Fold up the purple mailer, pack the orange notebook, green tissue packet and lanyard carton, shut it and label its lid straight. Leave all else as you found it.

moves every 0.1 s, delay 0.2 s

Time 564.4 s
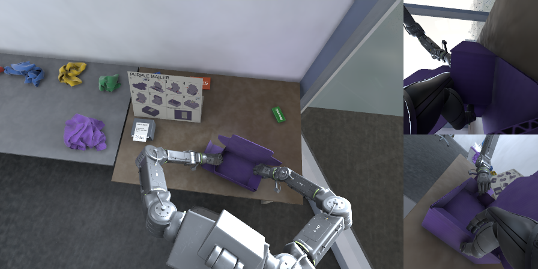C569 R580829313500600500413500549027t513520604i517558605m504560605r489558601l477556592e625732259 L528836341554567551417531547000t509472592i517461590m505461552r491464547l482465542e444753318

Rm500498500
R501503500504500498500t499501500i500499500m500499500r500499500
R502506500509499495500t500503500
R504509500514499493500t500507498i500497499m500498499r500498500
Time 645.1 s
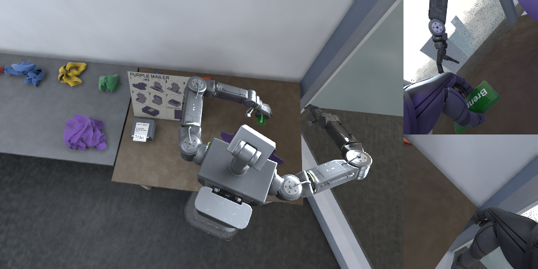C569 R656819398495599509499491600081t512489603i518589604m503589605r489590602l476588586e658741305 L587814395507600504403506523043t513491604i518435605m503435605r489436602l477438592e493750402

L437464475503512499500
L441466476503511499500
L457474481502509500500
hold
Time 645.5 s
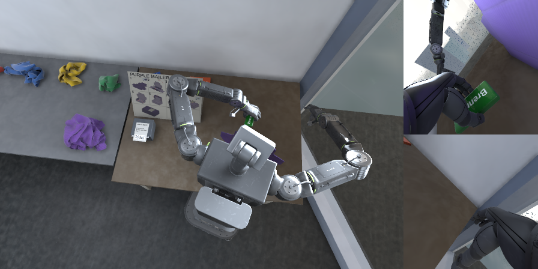C569 R656819398495599509499491600081t512489603i518589604m503589605r489590602l476588586e658741305 L570805389510599506407507535043t513491604i518435605m503435605r489436602l477438592e473744401

hold
hold
L499499499500500500500
hold
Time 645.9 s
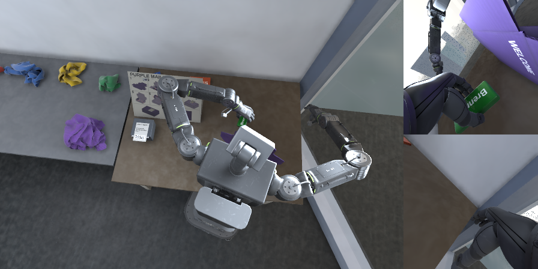C569 R656819398495599509499491600081t512489603i518589604m503589605r489590602l476588586e658741305 L559798384511599507409507542043t513491604i518435605m503435605r489436602l477438592e462741398

hold
hold
L499500499
hold
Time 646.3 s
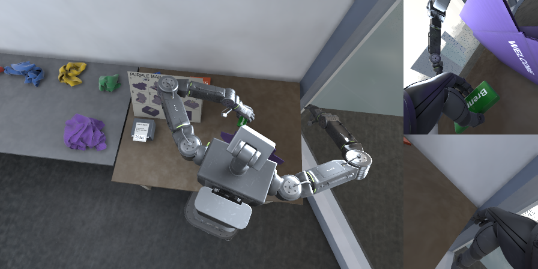C569 R656819398495599509499491600081t512489603i518589604m503589605r489590602l476588586e658741305 L559798384511599507409507542043t513491604i518435605m503435605r489436602l477438592e462741397

hold
L500501500
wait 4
B500501503
B500506513
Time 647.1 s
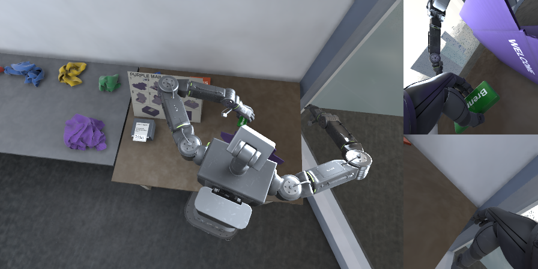C569 R656819398495599509499491600081t512489603i518589604m503589605r489590602l476588586e658741305 L559799385511599507409507542043t513491604i518435605m503435605r489436602l477438592e462741398

B500512527
B499518542
B499524554
B499529564
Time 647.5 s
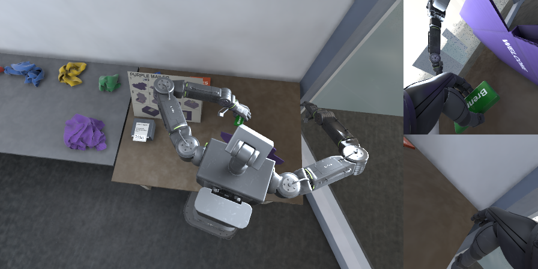C569 R648819405494599509493491599081t512489603i518589604m503589605r489590602l476588586e656741311 L552799387510599508407506537043t513491604i518435605m503435605r489436602l477438592e456741396

B499532571
B498533576
B498533577
B498533575
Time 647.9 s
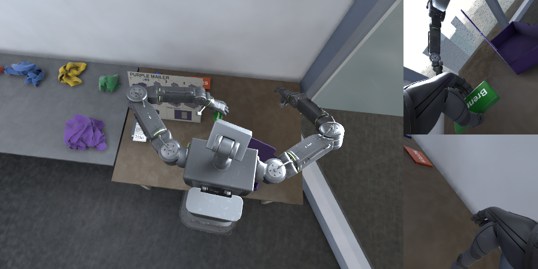C569 R612819430493599507475491596081t512489603i518589604m503589605r489590602l476588586e639741337 L521799394509599510402507519043t513491604i518435605m503435605r489436602l477438592e427741385

Lt501489499m499503499r501503500 B498531571
B498528563
B499523553
B500518541
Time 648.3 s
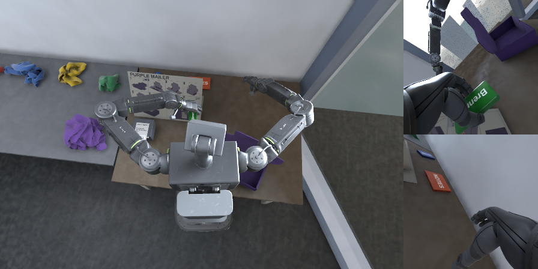C569 R572819446492599506457491590081t512489603i518589604m503589605r489590602l476588586e613741363 L490799394507599511400507500043t513491604i518435605m503435605r489436602l477438592e396741365

B500511527
B500505512
hold
Lt499490499m500502500
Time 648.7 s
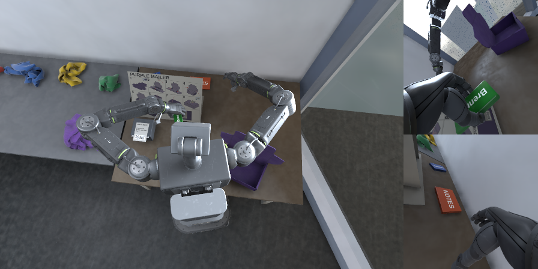C569 R543818453491600505446491584081t512489603i518589604m503589605r489590602l476588586e595741376 L468799391506599512401507487043t514491604i518435605m502436604r490436602l477438592e380741350

hold
hold
hold
Ri500501500
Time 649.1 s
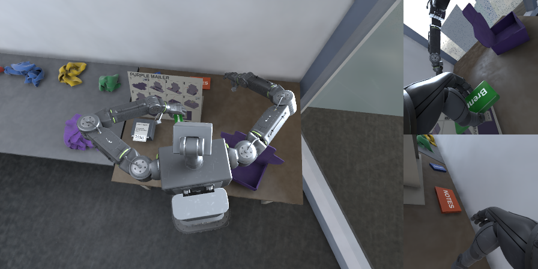C569 R544819453491599505446491584081t512489603i518589604m503589605r489590602l476588586e595741376 L469799391505599512401507487043t514491604i518435605m502435605r490436602l477438592e380741350

Rt500495498i500507497m500504498r500502499
Rt499488494i500514493m500511495r500507496l500503498
Rt500483490i500514491m500517490r500513492l499508494
Rt498485489i500514488m500516488r501514491l498514488 Lt498490499
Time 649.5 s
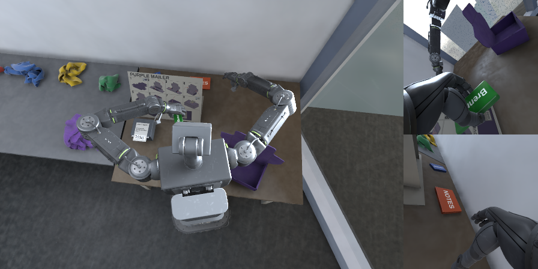C569 R544819453491599505446491584081t512487602i518593603m503591604r489591602l476588586e595741376 L469799391505599512401507487043t514491604i518435605m502435605r490436602l477438592e380741350

Rt500491492m500511491r500514490l499512489
Rt501496495i500506495r500508493l499509490
Rr500505495
hold
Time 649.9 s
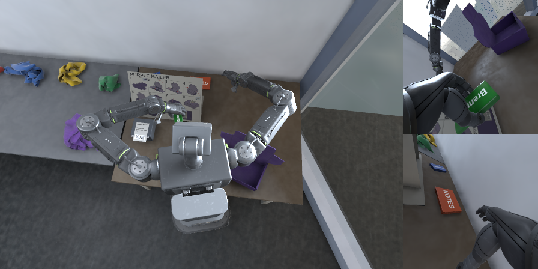C569 R544819453491599505446491584081t511470591i518609590m503609592r489608591l475602574e595741376 L469799391505599512401507487043t513491604i518435605m502435605r490436602l477438592e380741350

R495502502499503500500t500501501i500499501m500499501r500499501l500501500
R484506508498510502500t500505504i500496502m500498501r500498502e484504513 Le501500502
R473511515497518503500t500504503i500494504m500495503r500496503l501498503e474509519 Le501500502
R465515519496522504500t500502501i500498501m500499500r500496503
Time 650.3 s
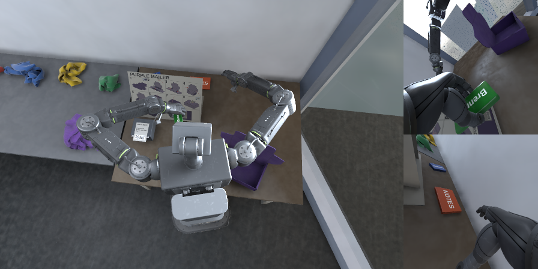C569 R543819454491599504447492584081t513470590i518610590m503610592r490610589l475604572e595741377 L469799391505599512401507487043t513491604i518435605m502435605r490436602l477438592e380741350

R462516521496525504500t500505503i500497502m500499501r500495504l501497504
R461516522496525504500t500501501i500498502m500497503r500497503
R461516521497525504500t500502502i500497503r500496503l501496504
R461516520497524504500i500497503m500496504r500496503
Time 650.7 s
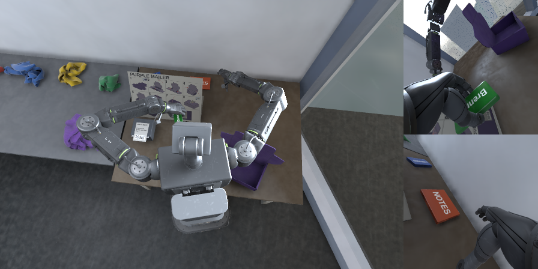C569 R533824460488599502467494594081t513475594i518605593m503607593r490605593l476601575e586744383 L469799391505599512401507487043t513491604i518435605m502435605r490436602l477438592e380741350

R461516518497520504500t500502502i500496504m500495504r500496503l500497503
R461515514498516503500t500502502i500496503m500495503
R461514511499511502500t500503502
R461512507t500503502i500498501m500499500e457515510
